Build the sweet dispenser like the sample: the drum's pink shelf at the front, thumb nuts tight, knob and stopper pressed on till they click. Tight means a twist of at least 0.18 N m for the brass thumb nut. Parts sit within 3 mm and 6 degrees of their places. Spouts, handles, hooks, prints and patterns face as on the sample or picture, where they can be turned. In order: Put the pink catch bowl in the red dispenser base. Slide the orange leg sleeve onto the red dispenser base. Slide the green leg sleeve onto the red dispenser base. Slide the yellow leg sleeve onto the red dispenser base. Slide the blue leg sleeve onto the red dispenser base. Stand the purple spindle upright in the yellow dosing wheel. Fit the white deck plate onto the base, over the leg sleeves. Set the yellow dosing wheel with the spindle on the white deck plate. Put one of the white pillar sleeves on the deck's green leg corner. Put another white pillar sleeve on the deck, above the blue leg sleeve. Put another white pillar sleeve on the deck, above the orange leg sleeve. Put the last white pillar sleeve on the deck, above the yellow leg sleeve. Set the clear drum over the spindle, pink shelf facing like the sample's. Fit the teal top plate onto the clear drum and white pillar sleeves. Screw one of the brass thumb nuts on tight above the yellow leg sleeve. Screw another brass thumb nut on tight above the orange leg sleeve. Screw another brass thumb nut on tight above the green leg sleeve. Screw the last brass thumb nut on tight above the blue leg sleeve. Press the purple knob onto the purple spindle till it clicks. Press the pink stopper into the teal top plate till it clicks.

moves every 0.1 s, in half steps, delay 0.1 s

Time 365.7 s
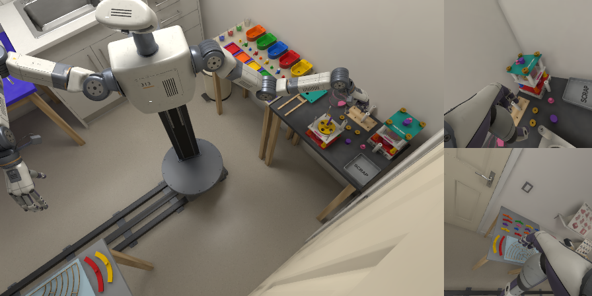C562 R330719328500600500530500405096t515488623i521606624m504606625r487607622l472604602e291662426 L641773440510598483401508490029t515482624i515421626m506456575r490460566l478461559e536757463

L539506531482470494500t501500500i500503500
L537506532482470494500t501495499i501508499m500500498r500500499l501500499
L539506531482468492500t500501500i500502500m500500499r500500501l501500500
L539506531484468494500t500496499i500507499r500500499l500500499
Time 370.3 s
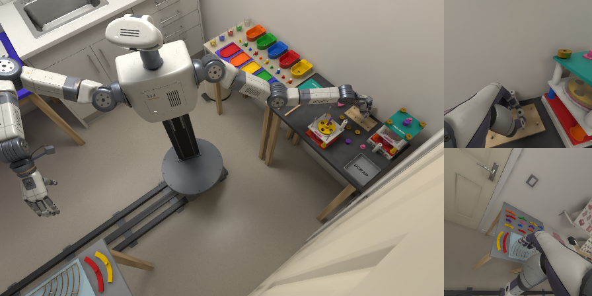C562 R330734328500600500530500405096t515488623i521606624m504606625r487607622l472604602e291677426 L667800453538585463427503431004t515468624i516440625m506456572r490459564l479460557e548758455

R500450500e500456500 L500448500m500500497r500500497e500456500
R500446500e500456500 L500444500t501494499i501505499m500500497l500500498e500456500
R500452500e500458500 L500452500t501496499i501504499m500500497r500500497l500500498e500458500
R500460500e500458500 L500460500m500500497l500499498e500458500
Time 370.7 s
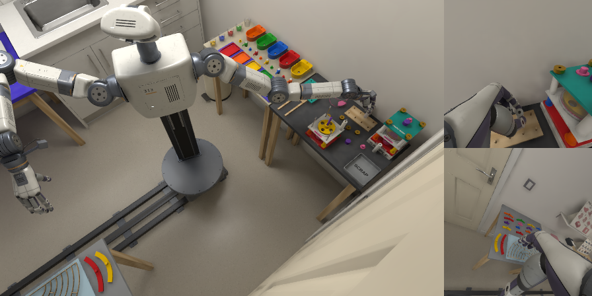C562 R330723328500600500530500405096t515488623i521606624m504606625r487607622l472604602e291668426 L667789453538585463427503431005t515468624i516440625m506456568r490460561l479460555e548748455

R500472500e500458498 L500472500i500504499r499499499l500499499e500456500
hold
hold
hold
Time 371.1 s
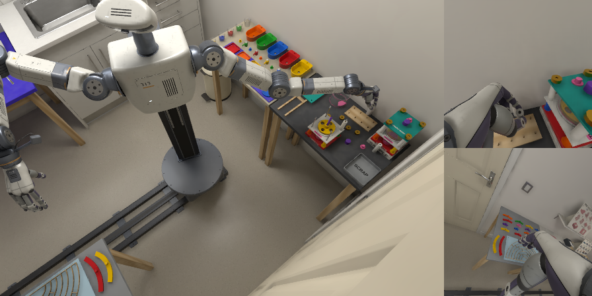C562 R330719328500600500530500405096t515488623i521606624m504606625r487607622l472604602e291662426 L667784453538585463427503431005t516468624i515439625m507456566r490459559l479459553e548742455

hold
hold
L487484499500502500500
L471470499
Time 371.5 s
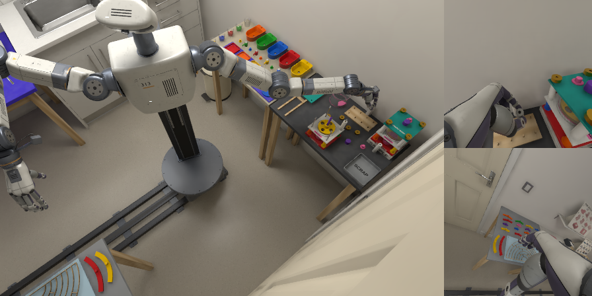C562 R330719328500600500530500405096t515488623i521606624m504606625r487607622l472604602e291662426 L667784453538585463427503432005t516468624i515439625m507456566r490459559l479459553e547744455

L452454500500504500500
L440440499t500495499i501506498
L430430499500506500500t500493499i501507498r500499499
L423430499499506502500t500492498i501508498m500499499r500499498l500499499
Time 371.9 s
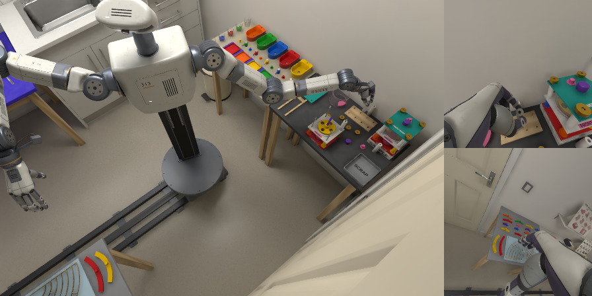C562 R330719328500600500530500405096t515488623i521606624m504606625r487607622l472604602e291662426 L656773453538585462426503433005t516468624i516440625m507456566r490459559l479459553e538755455

L415440499499506502500t501491497i502508497m500499498l500499498
L406454497500506500500t501490497i502510497m500499498r500499498
L400474496500506500500t501490497m500500498r500499498
L398488497500506502500i501510497
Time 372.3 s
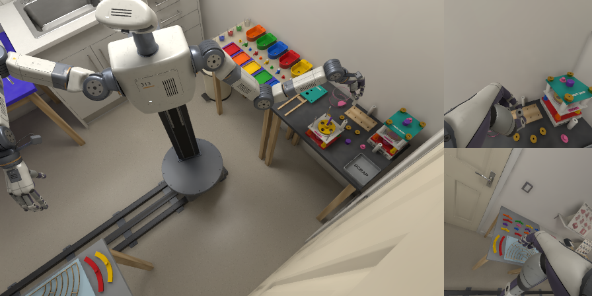C562 R330719328500600500530500405096t515488623i521606624m504606625r487607622l472604602e291662426 L637761453536585461423503436004t515467624i516440625m507455564r490458557l478458552e527765454

L407496499499506502500
L419500498499506502500
L444502498e463522507
L465502499
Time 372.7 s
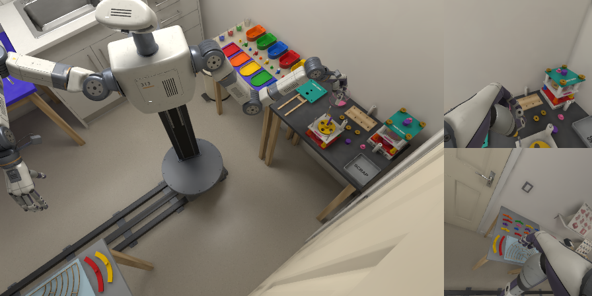C562 R330719328500600500530500405096t515488623i521606624m504606625r487607622l472604602e291662426 L618760452534585459421503439004t515467624i516440625m507455563r490457556l478458551e516772454

L484502500t501491498i501508498
L496500499500502500500t501495499i500505499
Lt501496499i500504499m500500501r500500501l500500501
Lm500500502r500501502l501501502
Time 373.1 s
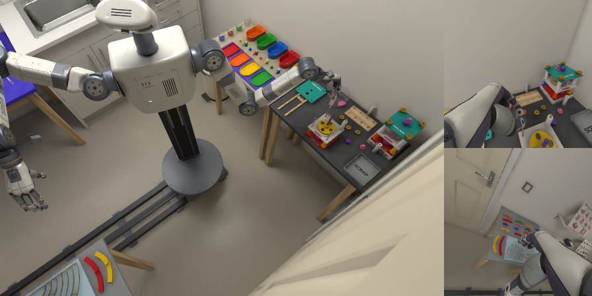C562 R330719328500600500530500405096t515488623i521606624m504606625r487607622l472604602e291662426 L615760452534585459420503440005t516467624i515440626m507455563r490457556l478458551e514773455

Lm500501503
L501504498r500500502
L501508498502500500500
L501512498
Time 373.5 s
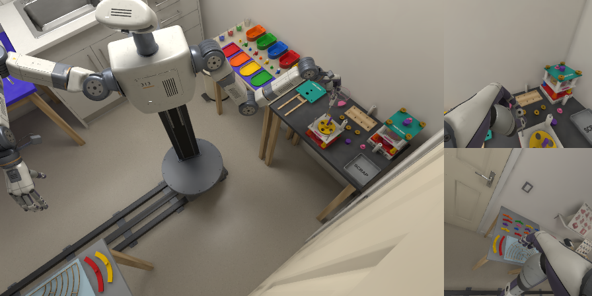C562 R330719328500600500530500405096t515488623i521606624m504606625r487607622l472604602e291662426 L615761452534585459420503440005t516468624i515440626m507456566r490458559l479459553e514773455

L500512498
L500512500
L500512500
L500512500
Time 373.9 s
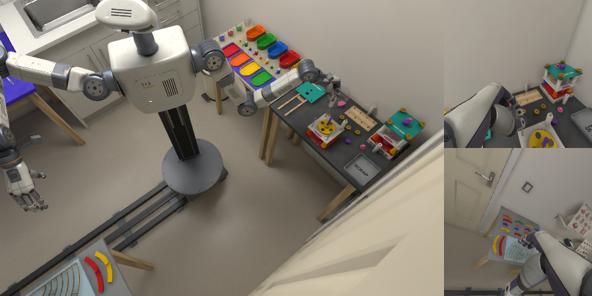C562 R330719328500600500530500405096t515488623i521606624m504606625r487607622l472604602e291662426 L615763452534585460420503440005t516468624i515440626m507456566r490458559l479459553e512774455

L500510500
L500506500
hold
hold
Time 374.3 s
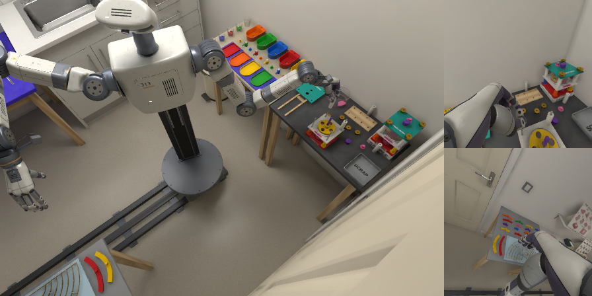C562 R330719328500600500530500405096t515488623i521606624m504606625r487607622l472604602e291662426 L615765452534585460420503440005t516468624i515440626m507456566r490458559l479459553e512774455

L500502500
L500516500
L500534500
L500548500
L500558500t499497500i500504499l500500501
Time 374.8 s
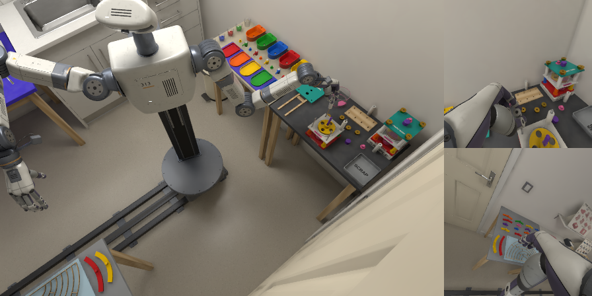C562 R330719328500600500530500405096t515488623i521606624m504606625r487607622l472604602e291662426 L615770452534585460420503440001t516465623i516442625m507456566r490458559l479459553e508776454

L500562500t499496499
L499558502t499495499i501506498r500500499l500500499
L499546502t499493498i501508498m500499498r500500498
L499530502t499495498i501506498m500499499
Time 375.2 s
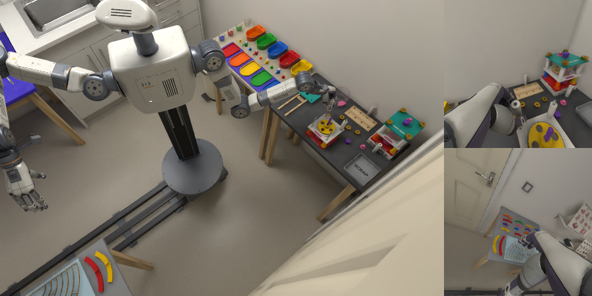C562 R330719328500600500530500405096t515488623i521606624m504606625r487607622l472604602e291662426 L615783451534585459420503440002t517465624i516441625m507456566r490458558l478459553e503778454

L499516502t499498499i500502499m500500499r500500501l500500501
L499508502t500501500i500498500m500501501
Lt500503500i500496500
L499500502t499505500i499495500
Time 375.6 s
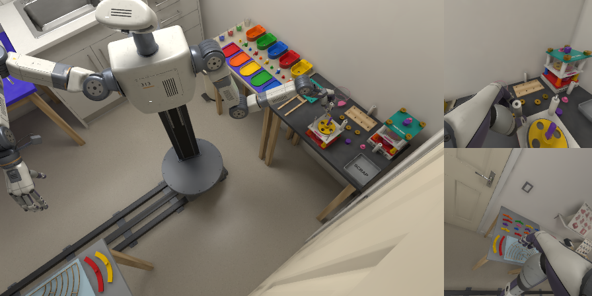C562 R330719328500600500530500405096t515488623i521606624m504606625r487607622l472604602e291662426 L615785451534585460420503440003t518467624i516440625m507456565r490458559l478459554e502778454

Lt498509500i499491500m500499503r500501503l500500502
Lt498506500i499494500m500500504r500501504l500500503
Lm500500504r500501504
L500498500m499499503r500501503
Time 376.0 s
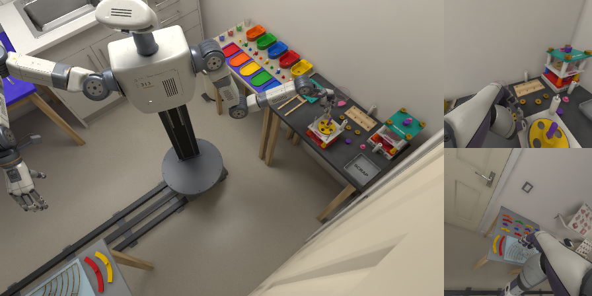C562 R330719328500600500530500405096t515488623i521606624m504606625r487607622l472604602e291662426 L615785452534585460420503440015t516474624i515432625m507456569r490459563l478459556e502778454

L500482500m499500502r500500502l500500501
L500462500m500500502r500500502l500500501
L502438500502502501500m500500502l501502503
L504424499507506502500m500500502
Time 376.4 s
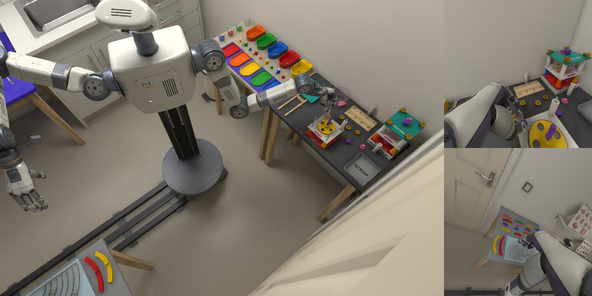C562 R330719328500600500530500405096t515488623i521606624m504606625r487607622l472604602e291662426 L615780452534585460420503440016t515475624i515431625m506456572r490459565l478460558e506777454

L515438500515514500500m500500502l501501501
L528464503522520499500m500500502
L536482505526522498500
L539488507528522497500
